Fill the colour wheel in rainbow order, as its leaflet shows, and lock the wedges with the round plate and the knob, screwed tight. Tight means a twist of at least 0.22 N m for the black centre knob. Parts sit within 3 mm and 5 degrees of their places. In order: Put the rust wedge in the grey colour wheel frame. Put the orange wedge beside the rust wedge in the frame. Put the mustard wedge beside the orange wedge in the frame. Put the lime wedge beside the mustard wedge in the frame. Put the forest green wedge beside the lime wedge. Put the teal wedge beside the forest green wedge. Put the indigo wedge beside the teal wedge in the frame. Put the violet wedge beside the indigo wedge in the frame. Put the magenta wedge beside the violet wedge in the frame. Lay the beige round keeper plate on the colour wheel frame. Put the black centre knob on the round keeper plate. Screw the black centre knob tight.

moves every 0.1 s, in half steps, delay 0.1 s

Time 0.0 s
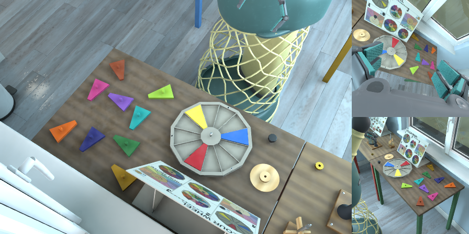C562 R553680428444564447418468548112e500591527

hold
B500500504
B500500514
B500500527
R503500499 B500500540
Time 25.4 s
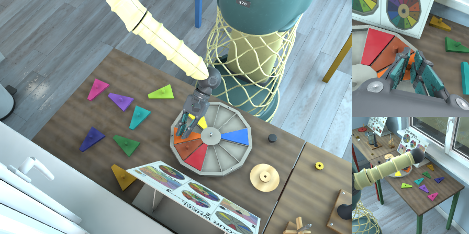C562 R498780383458562433415500553013e437671466

R500500500500500500519
hold
hold
R502500501
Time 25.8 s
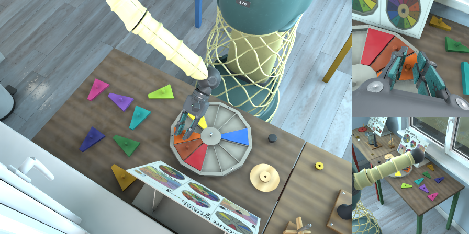C562 R498780384458562433415500553032e437671466

hold
hold
R500490500
R500474500
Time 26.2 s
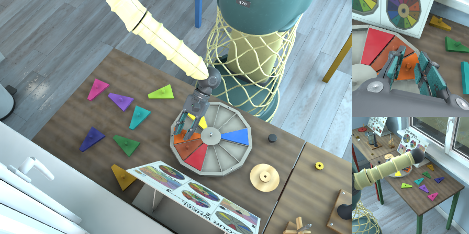C562 R498780384458562433415500553032e437671466

R494458498500496500500
R483448495500484500500
R471456492500474500505
R465474490500468500500
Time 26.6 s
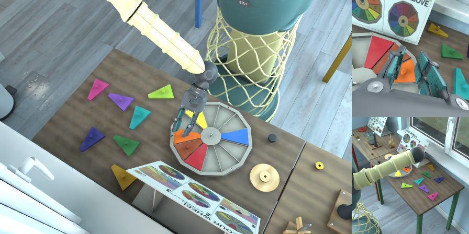C562 R495771383463562430411499546032e435665471

R463492489500466500505
R463500489501464498500
R461502490501464498503
R459502489500464500500
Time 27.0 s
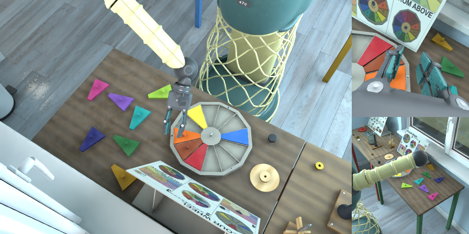C562 R488769380483562424402500522042e425661484

R461502485500464500500
R459504483500464500503
R460502481500462500506
R457502478501462498500
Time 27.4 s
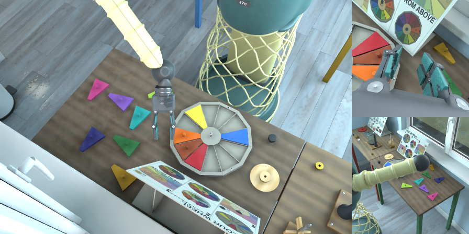C562 R478769377506562422400499492049e417661497

R456502471501464498503
R456504466500464500500
R455502463500464500503
R454502461500466500500
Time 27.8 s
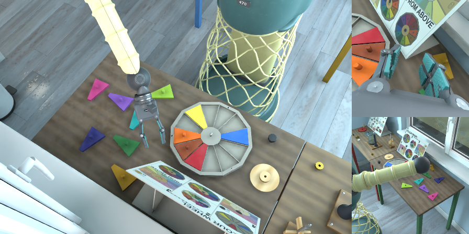C562 R469770370527562427406500465055e416661500

R451502457500466500503
R452504454500464500500
R452504449500464500500e508536466
R451504447500466500503e510546461
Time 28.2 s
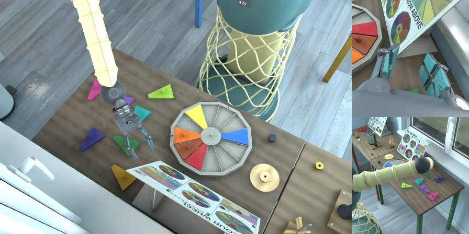C562 R459770361544562435417500444058e417665496

R451504447500466500506e516550452
R453504447500466500500e523552445
R454504450500468500500e528558438
R459508454500470500500
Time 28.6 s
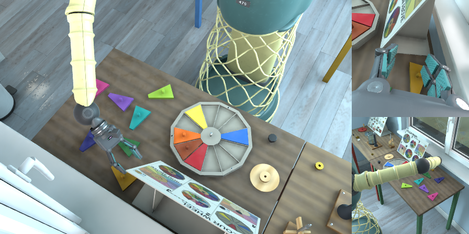C562 R448771350559563449435500424064e420675485

R467510464500478500503
R480512476497486501500
R490508487497492501500
R498502495
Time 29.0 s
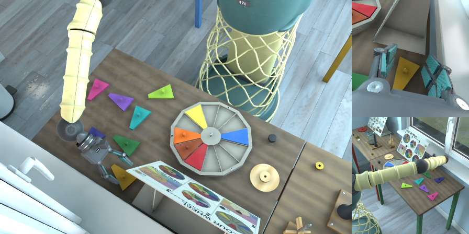C562 R442773343566562459447500415067e427687474

R503500497
hold
hold
hold
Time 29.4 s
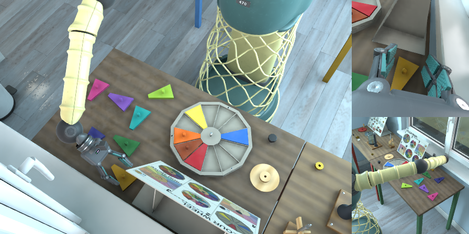C562 R442773342567562459448500415067e428688472

R499500502
hold
R502498501
R503498499
hold
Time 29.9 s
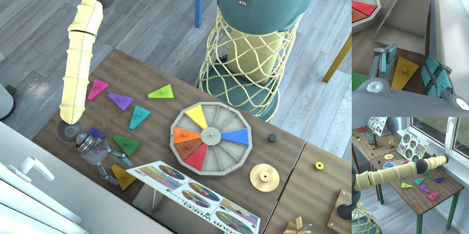C562 R442773342567562459448500415067e428688473

hold
R502512501500500500478
R501526503500500500466
R501534503
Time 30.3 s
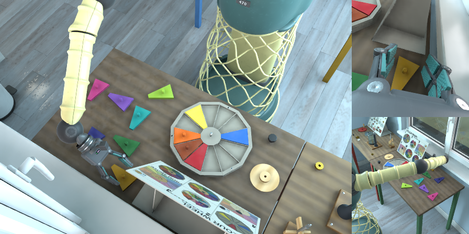C562 R442776342567562459448500415067e428690472

R502532501500500500464
R502526501
R502520501
R500510500
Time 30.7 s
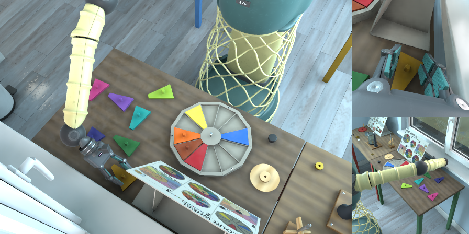C562 R442781343567562459448500415039e428693471

R500502500
hold
R502498501502500501469
hold
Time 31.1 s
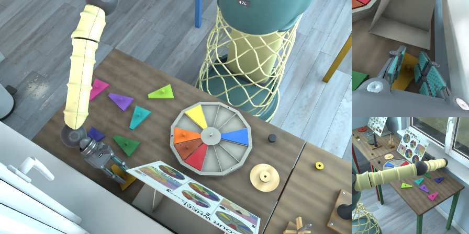C562 R442782343567562459448500415031e428694471

R500498500500500500500
R500500500
R500496500
R500480500
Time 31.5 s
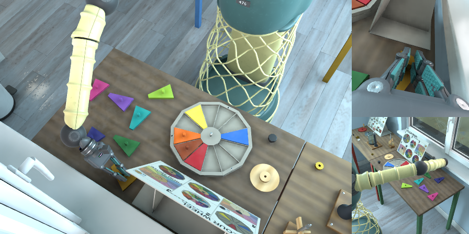C562 R442782343567563459448500415013e429694471

R502458501
R509434510500508500500e479446530
R517422520500516500500
R523438534500524500500
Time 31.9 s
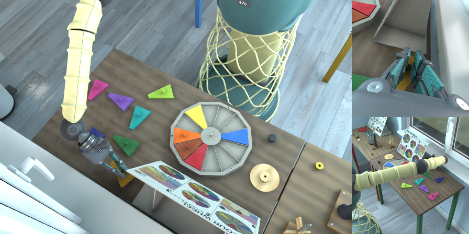C562 R444770345564563455443500418013e424682478

R531464544502532501500
R535486550502536501500
R533494551500538500500
R533498551499538502500
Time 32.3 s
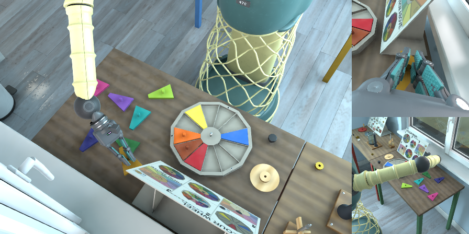C562 R450766354552563442425500433013e420670488

R535498550501536503500
R535500550502536501500
R535498550502536501500
R533498551501536503500
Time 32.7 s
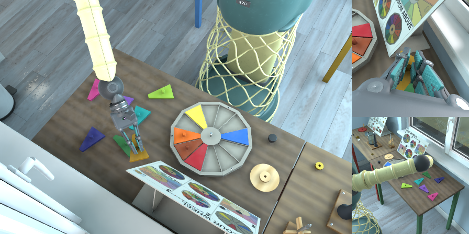C562 R457766365533563430410499457013e417659498

R534498549501538503500
R536500548501538503500e509472504
R535500545499536502500e512476497
R532500542499536502500e514482488
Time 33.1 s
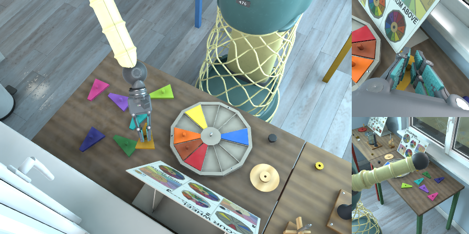C562 R464765376511564424401498484013e418652502

R531498539502538501500
R532498537501538503500
R533500534499538502500
R531502530499538502500
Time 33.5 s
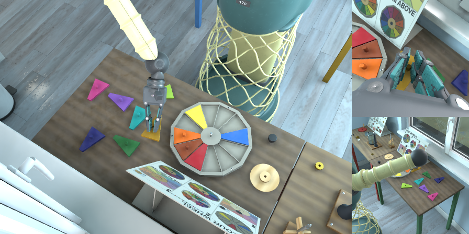C562 R471765385488564424401497512013e421648499

R530502528499538502500
R530500526499538502500
R529500523501538503500
R528500521501538503500e545500439
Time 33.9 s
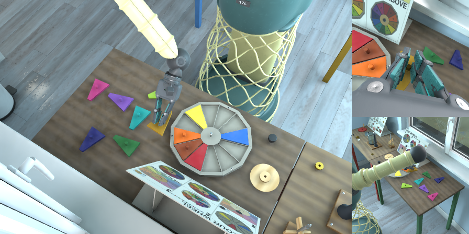C562 R477765391467563430408496540013e426649490

R530500517498538504500e549502436
R527500514498538504500e548506438
R526500511499538502500
R526502511499538502500
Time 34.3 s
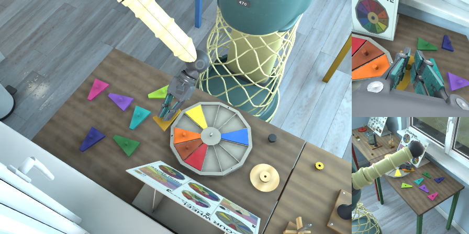C562 R482765396445562444426494567013e438650475

R525502508499538502500
R524502504499538502500
R523500501498538504500
R523502501498538504500
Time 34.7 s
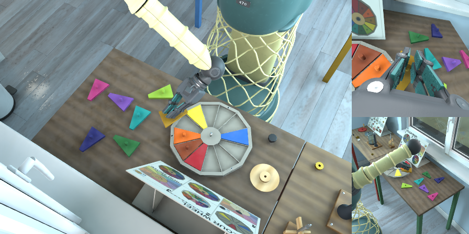C562 R487765398432560459444494583013e444653467

R522502499499538502500
R521500496499538502500
R521500496498538504500
R520500498498538504500e544512462
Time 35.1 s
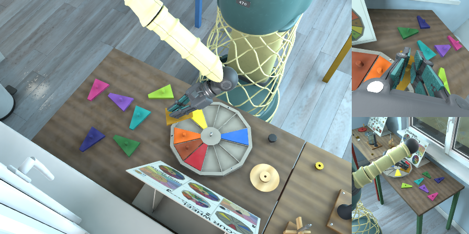C562 R491765398422558479470494595013e452658458

R520502498498538504500e561486463
R520500498497536503500e578466464
R522500499497536501500e580462469
R520498500499536502500e574470473
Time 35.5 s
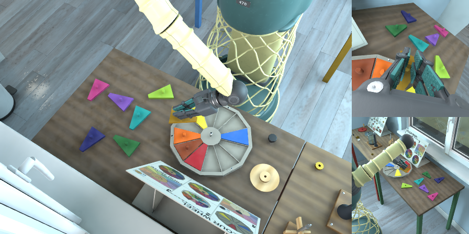C562 R495766398417556504502496600013e469655448

R520504500499536502500e565484475
R518516499499534502500e561496474
R515528500499530502500e558502475
R512532498497518501500e550504480
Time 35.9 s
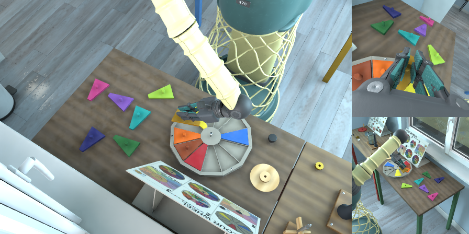C562 R499769398420555525527497596013e483653442

R505530498497508501500e530508486
R502518501
hold
hold
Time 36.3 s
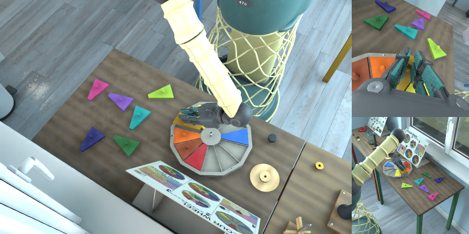C562 R500773398421555527531498595013e487655440

R500498500
R500500500
R498508499500502500500
R498518499
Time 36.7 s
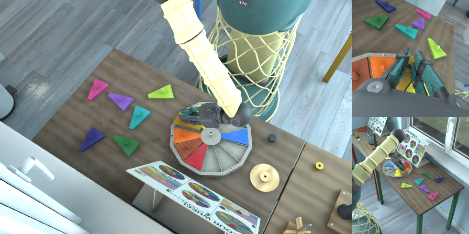C562 R500773398421555527531498595013e487655440

R500520500
R503516499
R505510498
R508504497
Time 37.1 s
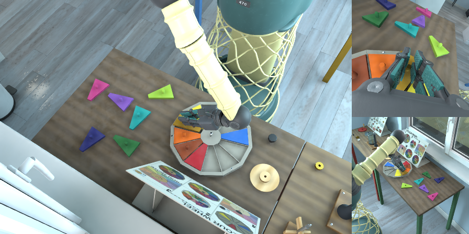C562 R500777397421555528532498595013e488658439

R509502495
R509500495499500497500
R505502498496500494500
R499506502493500491500
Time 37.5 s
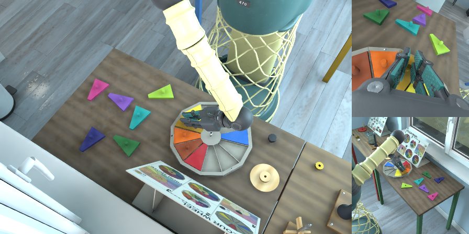C562 R501778397421556527532498595013e489659438

R497508501494500489500
R500508500496500490500
R502506501496500494500
hold
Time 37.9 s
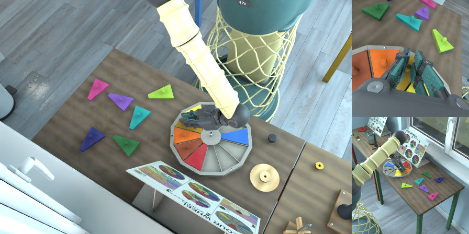C562 R501780397426562525532500595013e483658440

R503500499
hold
R500500500500500500518
hold
hold
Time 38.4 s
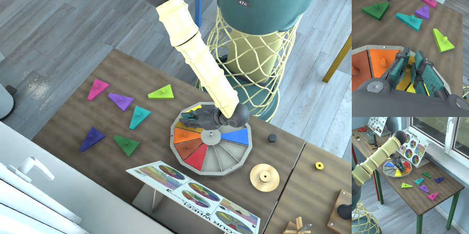C562 R501780397426562525532500595019e483658440

hold
R500496500
R500482500
R498466504500498500505
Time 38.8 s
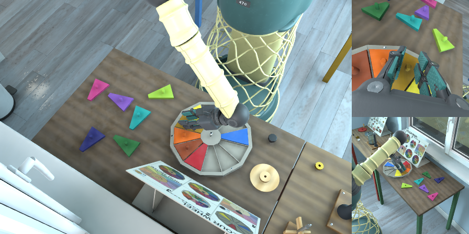C562 R501779397426562525532500595031e483658440

R486456522499490497500
R470454546500480496509
R456468564500472496500
R449488574498468495512
